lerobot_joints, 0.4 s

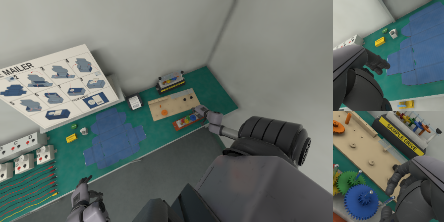R joints -45 27 101 -19 -22 59, 225 -430 872, 6 -1 -100, 95 -31 6, 8, tips 16 30 109, 22 63 110, 5 44 74, -11 40 66, -27 38 59. L joints -20 24 124 14 -65 14, 381 348 1005, 0 0 -100, -100 0 0, 96, tips 15 12 123, 26 -105 124, 5 -106 125, -16 -106 122, -40 -102 103. Torso joints 642. Base. Camera 197 -42 1729, 24 -27 -93, -74 -67 0
{"right_j1.pos": -45.1, "right_j2.pos": 27.1, "right_j3.pos": 101.0, "right_j4.pos": -19.2, "right_j5.pos": -22.5, "right_j6.pos": 59.3, "right_grip.pos": 9, "right_thumb_x.pos": 16.0, "right_thumb_y.pos": 29.7, "right_thumb_z.pos": 108.5, "right_index_x.pos": 22.3, "right_index_y.pos": 62.6, "right_index_z.pos": 109.6, "right_middle_x.pos": 5.0, "right_middle_y.pos": 43.5, "right_middle_z.pos": 74.0, "right_ring_x.pos": -11.3, "right_ring_y.pos": 40.4, "right_ring_z.pos": 66.0, "right_little_x.pos": -27.1, "right_little_y.pos": 38.0, "right_little_z.pos": 59.3, "left_j1.pos": -19.9, "left_j2.pos": 23.6, "left_j3.pos": 123.9, "left_j4.pos": 13.9, "left_j5.pos": -65.4, "left_j6.pos": 14.2, "left_grip.pos": 100, "left_thumb_x.pos": 15.0, "left_thumb_y.pos": 12.0, "left_thumb_z.pos": 123.1, "left_index_x.pos": 25.9, "left_index_y.pos": -105.4, "left_index_z.pos": 124.4, "left_middle_x.pos": 5.0, "left_middle_y.pos": -106.2, "left_middle_z.pos": 125.3, "left_ring_x.pos": -16.1, "left_ring_y.pos": -106.3, "left_ring_z.pos": 121.7, "left_little_x.pos": -39.7, "left_little_y.pos": -102.0, "left_little_z.pos": 103.2, "t1.pos": 641.5, "forward.pos": 0.0, "left.pos": 0.0, "turn_left.pos": 0.0}

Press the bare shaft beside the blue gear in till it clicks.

{"right_j1.pos": -49.2, "right_j2.pos": 31.3, "right_j3.pos": 107.1, "right_j4.pos": -19.8, "right_j5.pos": -25.9, "right_j6.pos": 63.9, "right_grip.pos": 9, "right_thumb_x.pos": 15.9, "right_thumb_y.pos": 29.6, "right_thumb_z.pos": 108.5, "right_index_x.pos": 22.5, "right_index_y.pos": 62.7, "right_index_z.pos": 109.5, "right_middle_x.pos": 5.0, "right_middle_y.pos": 43.4, "right_middle_z.pos": 73.3, "right_ring_x.pos": -11.4, "right_ring_y.pos": 40.4, "right_ring_z.pos": 66.1, "right_little_x.pos": -27.4, "right_little_y.pos": 38.0, "right_little_z.pos": 58.9, "left_j1.pos": -19.9, "left_j2.pos": 23.6, "left_j3.pos": 123.9, "left_j4.pos": 14.0, "left_j5.pos": -65.4, "left_j6.pos": 14.2, "left_grip.pos": 100, "left_thumb_x.pos": 15.0, "left_thumb_y.pos": 12.0, "left_thumb_z.pos": 123.1, "left_index_x.pos": 25.9, "left_index_y.pos": -105.4, "left_index_z.pos": 124.4, "left_middle_x.pos": 5.0, "left_middle_y.pos": -106.2, "left_middle_z.pos": 125.3, "left_ring_x.pos": -16.1, "left_ring_y.pos": -106.3, "left_ring_z.pos": 121.7, "left_little_x.pos": -39.7, "left_little_y.pos": -102.0, "left_little_z.pos": 103.2, "t1.pos": 641.5, "forward.pos": 0.0, "left.pos": 0.0, "turn_left.pos": 0.0}
